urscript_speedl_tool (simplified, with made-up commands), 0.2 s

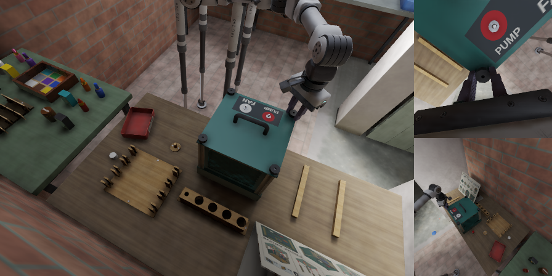R 298 498 425, 0 100 0, -48 0 88, 26. Base. Camera 748, 3 84 54, 100 -3 0

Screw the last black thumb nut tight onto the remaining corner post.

speedl(in_tool([-0.004, 0.001, 0.001, 0.00, 0.00, 2.21]), a=5)
rq_move(208)
set_base([0.000, 0.000, 0.00])
